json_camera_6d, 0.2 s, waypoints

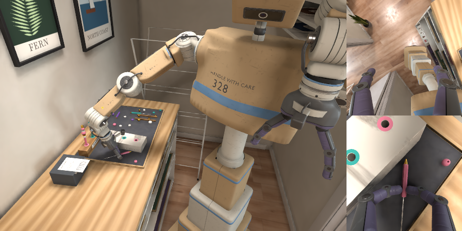R -279 209 1128, 27 71 65, 46 49 -74, 7, tips 0 -12 130, 0 11 131. L 247 84 457, -4 84 54, -76 -38 53, 126, tips 0 75 146, 0 -74 147. Base. Camera 806, 4 -84 -54
{"right": {"position": [-0.279, 0.209, 1.128], "rotation": [0.846, -0.496, 0.194, 0.459, 0.495, -0.738], "gripper": 0.007, "thumb": [0.000, -0.012, 0.130], "index": [0.000, 0.011, 0.131]}, "left": {"position": [0.247, 0.084, 0.457], "rotation": [-0.654, 0.393, -0.646, -0.756, -0.379, 0.534], "gripper": 0.126, "thumb": [0.000, 0.075, 0.146], "index": [0.000, -0.074, 0.147]}, "base": [0.000, 0.000, 0.000]}

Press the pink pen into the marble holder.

{"right": {"position": [-0.279, 0.207, 1.128], "rotation": [0.846, -0.497, 0.194, 0.459, 0.495, -0.738], "gripper": 0.000, "thumb": [0.000, -0.011, 0.129], "index": [0.000, 0.008, 0.129]}, "left": {"position": [0.247, 0.084, 0.457], "rotation": [-0.654, 0.392, -0.647, -0.756, -0.379, 0.534], "gripper": 0.126, "thumb": [0.000, 0.075, 0.146], "index": [0.000, -0.074, 0.147]}, "base": [0.000, 0.000, 0.000]}
